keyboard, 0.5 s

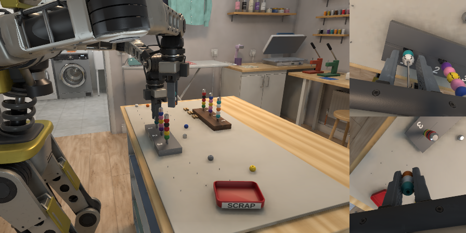R -7 196 681, 0 100 0, 24 0 97, 17. L -73 318 892, 0 100 0, 39 0 -92, 30. Base. Camera 1213, 0 33 94, 100 0 0

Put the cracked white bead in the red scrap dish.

R> x17 L> x30
